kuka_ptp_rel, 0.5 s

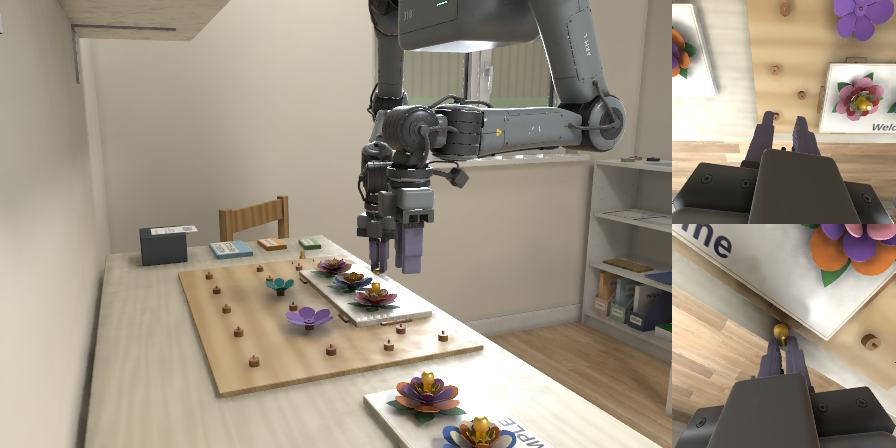R joints -21 36 -51 110 -12 -69 25, 118 -145 18, 0 0 -100, 72 -69 0, 10. L joints -32 -3 3 126 -6 -94 -8, 252 250 142, 0 0 -100, -18 -98 0, 26. Torso joints 715. Base. Camera 657 1015 381, -34 -92 -20, -94 35 -1

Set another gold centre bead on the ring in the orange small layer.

R: PTP_REL {A1 -6.42, A2 0.72, A3 8.35, A4 11.52, A5 -6.69, A6 -5.56, A7 -0.21}
R: GRIP(0.0)
L: PTP_REL {A1 -7.55, A2 14.63, A3 -18.03, A4 1.85, A5 6.18, A6 31.14, A7 13.17}
L: GRIP(28.9)
